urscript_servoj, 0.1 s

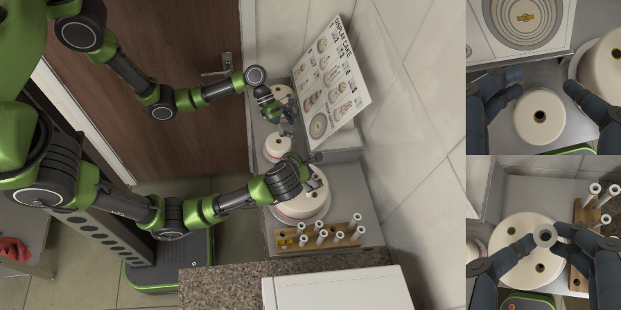R joints -2 20 102 44 -92 82, 669 -112 260, 57 10 -82, 18 -98 0, 13, tips 0 -14 144, 12 18 146, -12 13 145. L joints 3 12 95 49 -86 64, 653 138 170, 60 -16 -78, -26 -96 0, 43, tips 0 31 145, 12 -29 147, -12 -30 147. Torso joints 755. Base. Camera 462 -544 1164, -3 51 -86, 99 -7 -8
servoj([-0.0340, 0.3430, 1.7831, 0.7739, -1.6121, 1.4357]) # right
rq_move(229) # right
set_thumb([0.000, -0.014, 0.144]) # right
set_index([0.012, 0.018, 0.146]) # right
set_middle([-0.012, 0.013, 0.145]) # right
servoj([0.0469, 0.2180, 1.6588, 0.8634, -1.5074, 1.1175]) # left
rq_move(168) # left
set_thumb([0.000, 0.031, 0.145]) # left
set_index([0.012, -0.029, 0.147]) # left
set_middle([-0.012, -0.030, 0.147]) # left
set_torso([0.755])
set_base([0.000, 0.000, 0.0000])

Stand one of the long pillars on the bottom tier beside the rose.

servoj([-0.1572, 0.2792, 1.8981, 0.7466, -1.6127, 1.5105]) # right
rq_move(255) # right
set_thumb([0.000, 0.002, 0.136]) # right
set_index([0.012, -0.001, 0.139]) # right
set_middle([-0.012, 0.002, 0.141]) # right
rq_move(167) # left
set_thumb([0.000, 0.030, 0.145]) # left
set_index([0.012, -0.030, 0.147]) # left
